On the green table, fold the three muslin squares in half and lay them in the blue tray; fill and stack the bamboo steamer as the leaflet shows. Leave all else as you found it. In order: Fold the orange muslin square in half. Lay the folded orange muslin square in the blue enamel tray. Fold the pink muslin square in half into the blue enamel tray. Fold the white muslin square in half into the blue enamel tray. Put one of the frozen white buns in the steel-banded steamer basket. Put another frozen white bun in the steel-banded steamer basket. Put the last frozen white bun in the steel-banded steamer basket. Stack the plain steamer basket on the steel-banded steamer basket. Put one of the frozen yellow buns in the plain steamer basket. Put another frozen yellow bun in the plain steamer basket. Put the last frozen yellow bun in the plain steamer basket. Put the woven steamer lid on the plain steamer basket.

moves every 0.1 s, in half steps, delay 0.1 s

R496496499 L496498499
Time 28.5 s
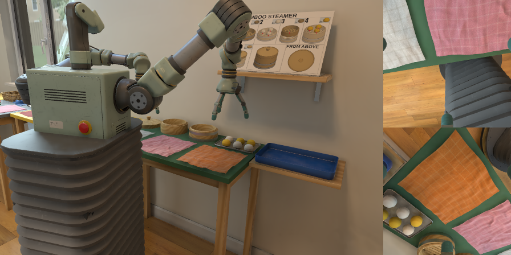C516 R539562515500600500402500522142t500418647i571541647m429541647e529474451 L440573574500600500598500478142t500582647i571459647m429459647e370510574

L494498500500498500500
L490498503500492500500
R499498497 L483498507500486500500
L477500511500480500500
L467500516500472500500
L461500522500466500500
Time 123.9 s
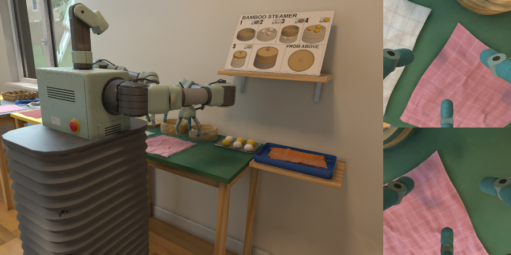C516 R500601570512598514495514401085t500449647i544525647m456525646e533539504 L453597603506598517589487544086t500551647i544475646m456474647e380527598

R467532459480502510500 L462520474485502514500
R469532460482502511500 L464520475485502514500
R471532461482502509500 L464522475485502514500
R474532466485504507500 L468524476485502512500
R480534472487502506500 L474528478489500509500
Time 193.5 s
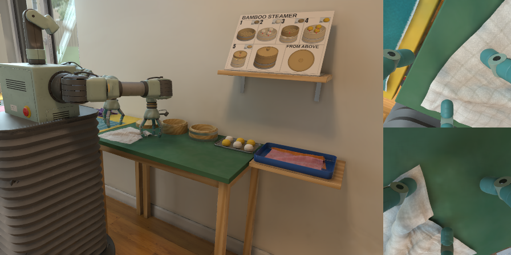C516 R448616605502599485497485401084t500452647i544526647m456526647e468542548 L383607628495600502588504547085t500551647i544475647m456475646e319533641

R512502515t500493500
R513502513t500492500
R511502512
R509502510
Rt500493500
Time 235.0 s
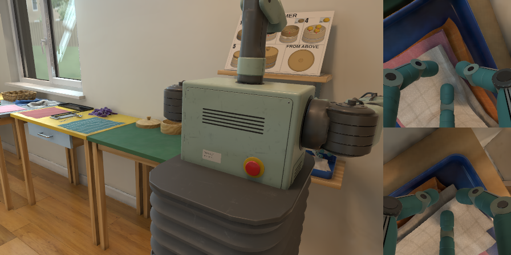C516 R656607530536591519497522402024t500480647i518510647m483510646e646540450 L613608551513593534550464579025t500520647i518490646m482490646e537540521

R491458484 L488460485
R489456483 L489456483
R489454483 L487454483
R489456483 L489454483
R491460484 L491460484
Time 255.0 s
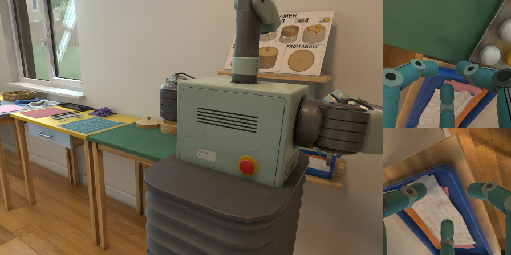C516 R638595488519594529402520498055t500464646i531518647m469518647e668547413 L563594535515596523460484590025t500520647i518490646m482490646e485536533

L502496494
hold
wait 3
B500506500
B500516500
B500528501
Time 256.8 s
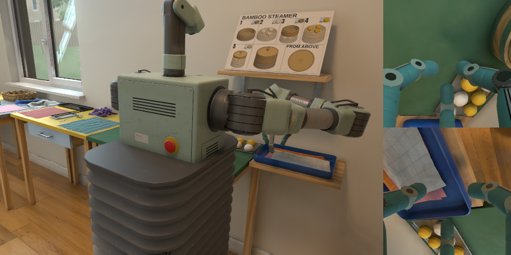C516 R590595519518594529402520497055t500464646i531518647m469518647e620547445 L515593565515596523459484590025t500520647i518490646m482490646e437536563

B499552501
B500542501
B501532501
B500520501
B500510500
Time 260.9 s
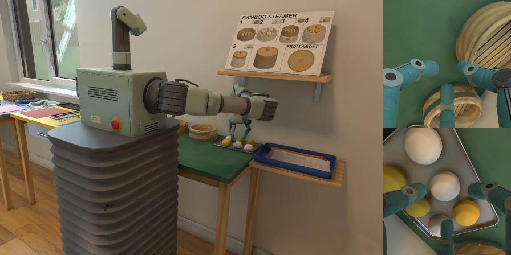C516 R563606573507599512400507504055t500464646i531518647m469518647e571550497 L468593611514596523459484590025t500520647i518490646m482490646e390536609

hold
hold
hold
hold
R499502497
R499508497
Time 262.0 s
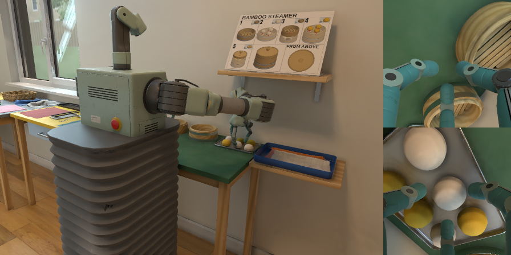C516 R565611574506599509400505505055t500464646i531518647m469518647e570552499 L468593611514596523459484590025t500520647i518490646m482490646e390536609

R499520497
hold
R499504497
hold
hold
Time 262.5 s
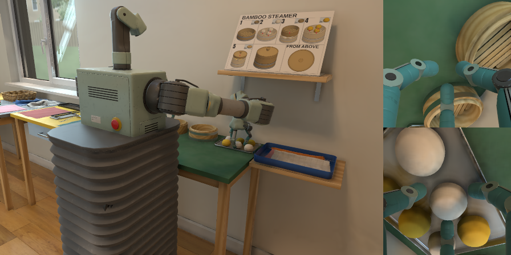C516 R565615574506599509400505505055t500464646i531518647m469518647e569555499 L468593611514596523459484590025t500520647i518490646m482490646e390536609

hold
Rt500504500i496498500m504498500
Ri496497500m504497500
Rt500504500i496497500m504497500
Rt500504500i496497500m504497500
Rt500504500i495498500m504498500
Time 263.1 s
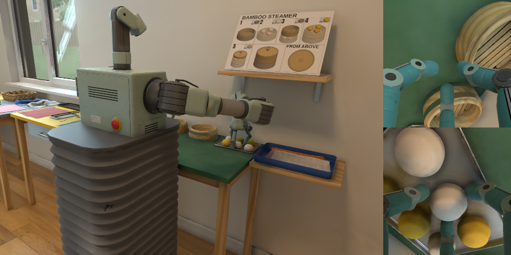C516 R565615574506599509400505505047t500468646i527516647m472516647e569555499 L468593611514596523459484590025t500520647i518490646m482490646e390536609

Rt500504500i495498500m505498500
Rt500501500i497498499m503498499
Rt500503498i494496497m506497497
hold
Rt500504499i494498498
hold
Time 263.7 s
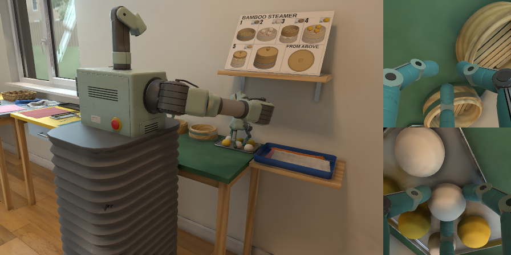C516 R565615574506599509400505505042t500470646i525514646m475514646e569555499 L468593611514596523459484590025t500520647i518490646m482490646e390536609

Rm505498499
Ri495497498
hold
hold
R499488497
R497476497503498499500
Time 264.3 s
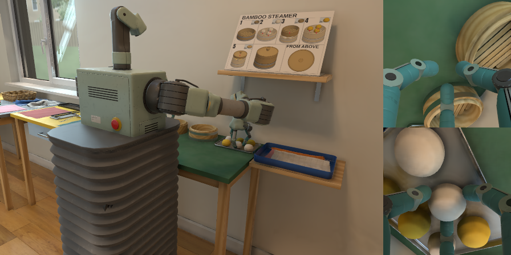C516 R565615574506599509400505505042t500470646i525514646m474514646e569555499 L468593611514596523459484590025t500520647i518490646m482490646e390536609

R495460496504496495500
R489450496507492492500
R472444501509484486500
R453446507511474480500
R434454513510468476500
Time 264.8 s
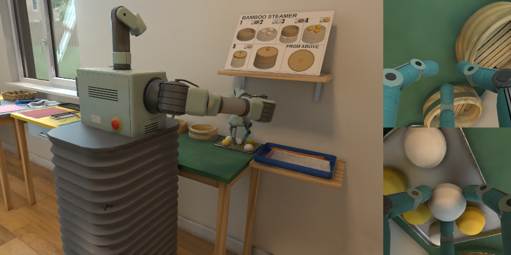C516 R564609574509599512400509501042t500470646i525514646m474514646e570551497 L468593611514596523459484590025t500520647i518490646m482490646e390536609

R424462518511464474500
R418468523508462475500
R419472527508462477500
R422476537506460481500
R427480547505460485500
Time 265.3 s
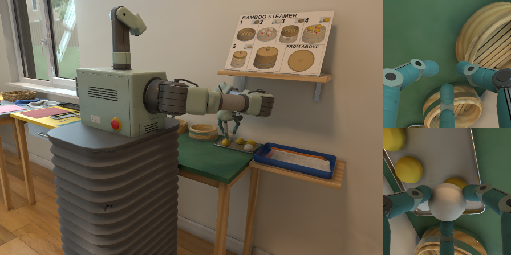C516 R551602578520595522405525480042t500470646i525514646m474514646e569547501 L468593611514596523459484590025t500520647i518490646m482490646e390536609

R431484559503460491500
R439488568499460496500
R444490572498462499500
R447492575496462501500
R449492575497462501500
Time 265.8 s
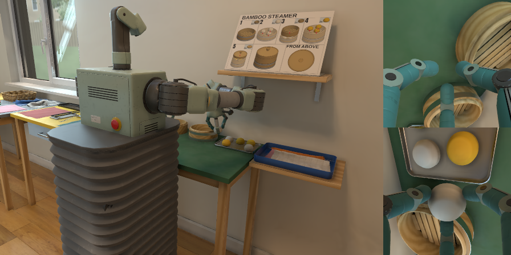C516 R538599589520594529416531456042t500470646i525514646m474514646e563545512 L468593611514596523459484590025t500520647i518490646m482490646e390536609

R451492576497462501500
R451494576497464501500
R451494576495464502500
R449494575495464502500
R451496576497464503500
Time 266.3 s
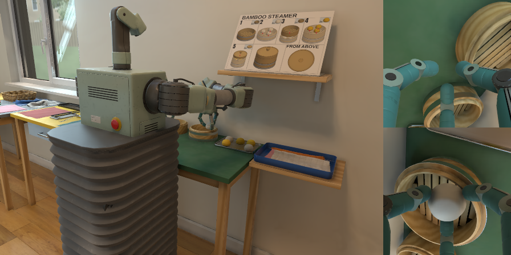C516 R528598604512595530429529436042t500470646i525514646m474514646e553544524 L468593611514596523459484590025t500520647i518490646m482490646e390536609

R458512568495466509500
R467532559493468514500
R480550540489476520500i495498499m505496499
R490556524491484520500
R498550512492490518500
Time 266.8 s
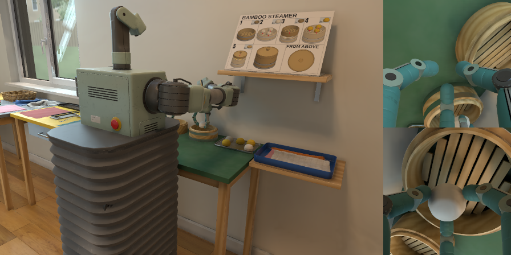C516 R520602618499597526443521421042t500470646i525514646m474514647e541545534 L468593611515596523459484590025t500520647i518490646m482490646e390536609

R501538504495494515500
R500524500
hold
hold
hold
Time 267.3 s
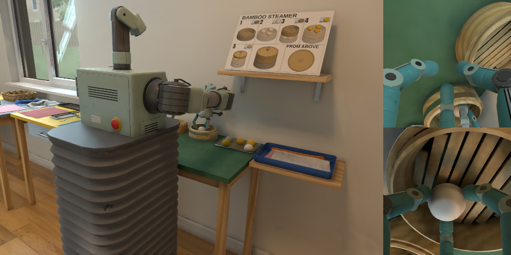C516 R519610619489597521445512417043t500470646i525514647m474514647e536550537 L468593611515596523459484590025t500520647i518490646m482490646e390536609

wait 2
Rm506498498
R501496496
hold
R504496495
hold
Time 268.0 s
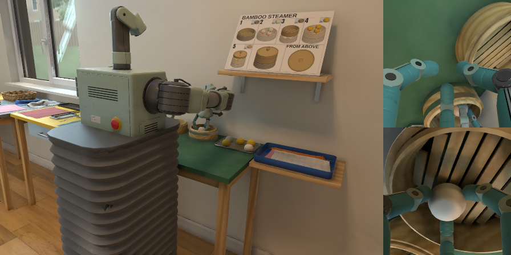C516 R519610620489597522445512417042t500470646i525514647m474514647e536550537 L468594611515596523459484590025t500520647i518490646m482490646e390536609

hold
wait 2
R499500497
R499502497
R499504497
R499504496
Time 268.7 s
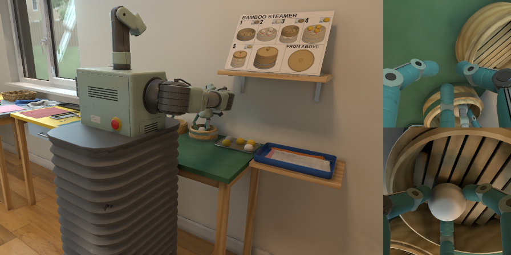C516 R519610619489597522445512417042t500470646i525514647m475514647e536550537 L468593611515596523459484590025t500520647i518490646m482490646e390536609

hold
hold
Rt500504498i495496498m505497498
hold
hold
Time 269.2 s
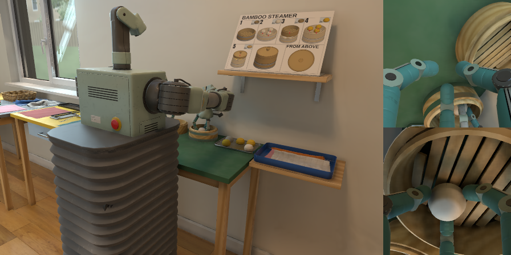C516 R519611619489597522445512417042t500471646i526514647m475514647e536551536 L468593611515596523459484590025t500520647i518490646m482490646e390536609

hold
Rt500497500i498500500m498501500
hold
Rt500497500
Rt500496500m499501499
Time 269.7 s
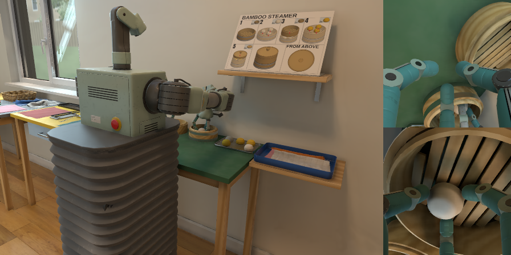C516 R519611619489597522445512417045t500468646i525514647m473515647e536551536 L468593611515596523459484590025t500520647i518490646m482490646e390536609

Rt500496501m498502500
Rt500495500
Rt500496500m497502500
Rm497502500
hold
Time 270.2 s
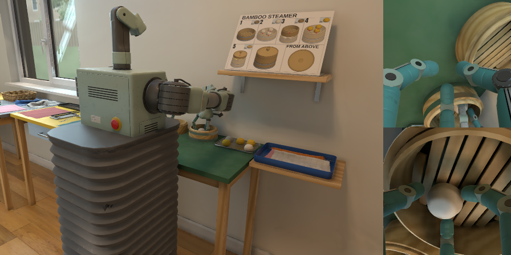C516 R519611619489597522445512417051t500461646i524514647m470517646e536551536 L468593611515596523459484590025t500520647i518490646m482490646e390536609

Rm497502500
Rm497502500
hold
hold
Ri498499500
hold
hold
Ri498499500
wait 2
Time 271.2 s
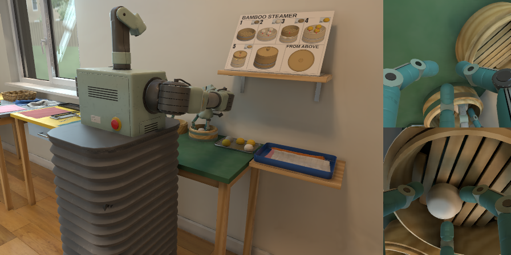C516 R519611619489597522445512417053t500461646i522512647m466520646e536551536 L468593611515596523459484590025t500520647i518490646m482490646e390536609

Ri498499500
hold
hold
Ri498499500
hold
hold
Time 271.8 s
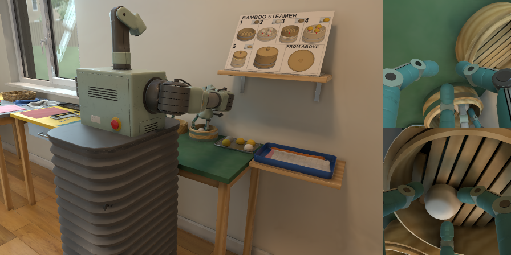C516 R519611619489597522445512417051t500461646i519511647m466520646e536551536 L468593611515596523459484590025t500520647i518490646m482490646e390536609

Ri498499500
Ri497499500
Ri497499500
Ri497498500
hold
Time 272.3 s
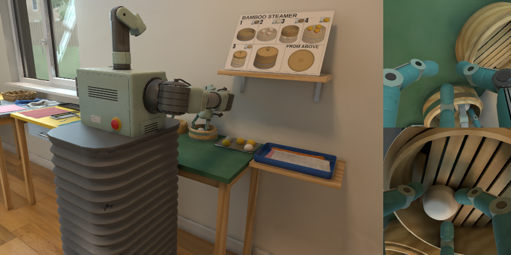C516 R519611619489597522445512417049t500461646i516510647m466520646e536551536 L468593611515596523459484590025t500520647i518490646m482490646e390536609

Ri497498500
hold
Ri497498500
hold
Ri497498500
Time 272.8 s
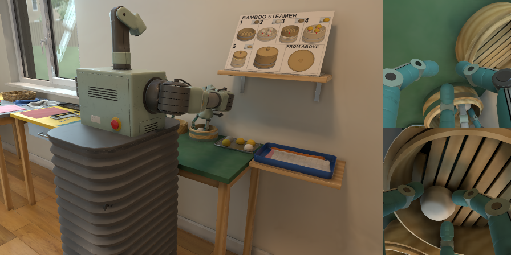C516 R519611619489597522445512417046t500461646i513507647m466520646e536551536 L468593611515596523459484590025t500520647i518490646m482490646e390536609

Ri497498500
Ri497498499
hold
hold
R499490496501500498500t500505500i504503500m504498500
R500480494499500496500t500503500i522513500m503498500
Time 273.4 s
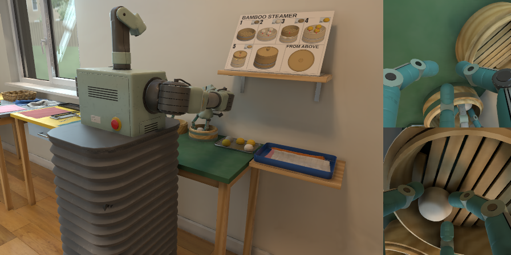C516 R519611619489597522445512417043t500461646i509505646m466520646e536551536 L468593611515596523459484590025t500520647i518490646m482490646e390536609

R501464492501500492500
R503452491499500489500
R508438488501502485500
R515432482498502480500
R531444472494504479500
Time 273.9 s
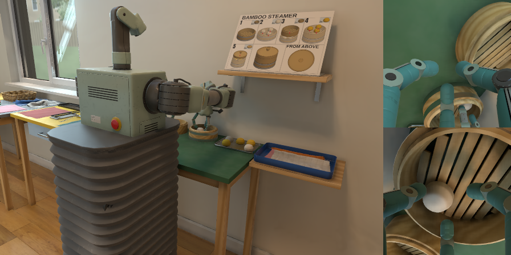C516 R520605619494597522446515417055t500464646i530518646m469518646e538546536 L468593611515596523459484590025t500520647i518490646m482490646e390536609

R549464462491504478500
R564482456487504476500
R569492454486504478500
R571496452484504478500
R571498452484506478500
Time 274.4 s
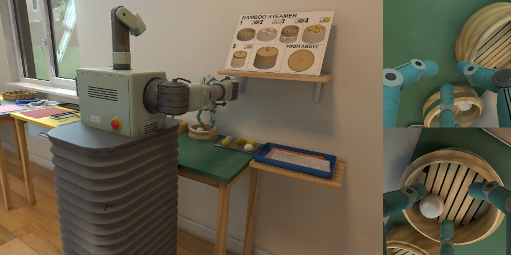C516 R529598613509598516446518418056t500464646i531518646m469518646e541538534 L468593611515596523459484590025t500520647i518490646m482490646e390536609

R569498452484506478500
R569500452484506478500
R571500452486504478500
R571506452485504482500
R568518456487504494500
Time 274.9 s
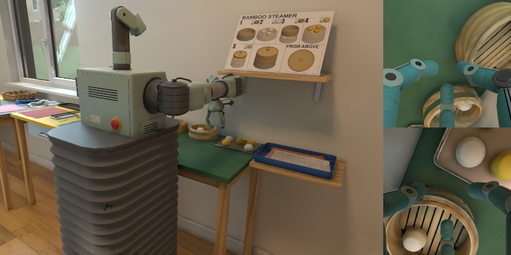C516 R543599604524597506446518418056t500464646i531518646m469518646e545534531 L468593611515596523459484590025t500520647i518490646m482490646e390536609

R562530460491502508500
R553540469494502519500
R540542476497500527500
R529536483498500525500
R521530488501500522500
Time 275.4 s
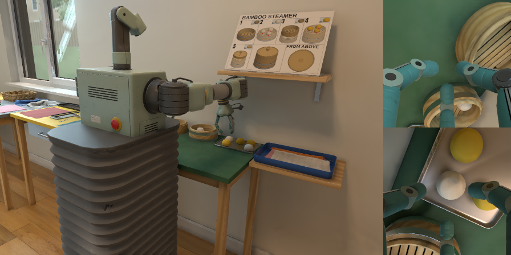C516 R554604597520598499444511418056t500464646i531518646m469518646e550537527 L468593611514596523459484590025t500520647i518490646m482490646e390536609

R511526491
R504524493
R501524496
R499524497
R499520497500500500500
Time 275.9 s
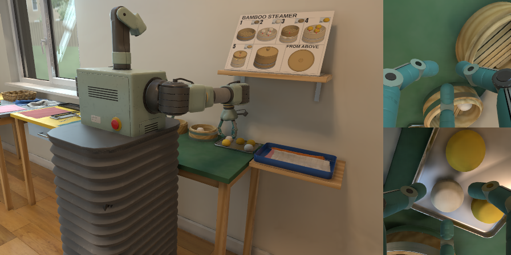C516 R557610596511599499444505418056t500464646i531518646m469518646e551542526 L468593611514596523459484590025t500520647i518490646m482490646e390536609

R499518497
R499514497
R499512496
hold
hold
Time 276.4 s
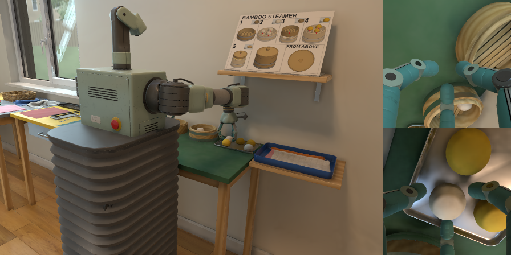C516 R557614596511599499444505418056t500464646i531518646m469518646e551544526 L468593611514596523459484590025t500520647i518490646m482490646e390536609

hold
R499498497
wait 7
Rt500504500i496498500m504498500
hold
Rt500504500i496498500m504498500
